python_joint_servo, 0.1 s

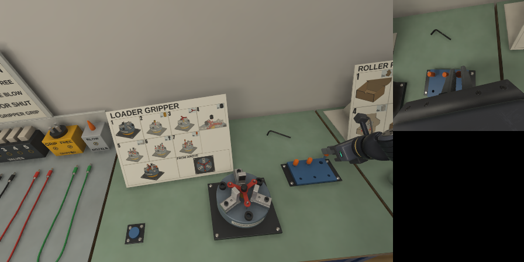R joints 17 35 97 51 26 103, 582 -80 91, 57 18 -80, 30 -95 0, 15. Torso joints 524. Base. Camera 173 343 683, 69 4 -72, -4 -99 -10
arm.servo_j([0.295, 0.602, 1.696, 0.894, 0.449, 1.797])
arm.gripper.move(0.015)
torso.move(0.524)
base.move(0.000, 0.000, 0.000)

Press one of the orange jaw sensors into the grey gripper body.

arm.servo_j([0.264, 0.574, 1.693, 0.874, 0.458, 1.816])
arm.gripper.move(0.008)
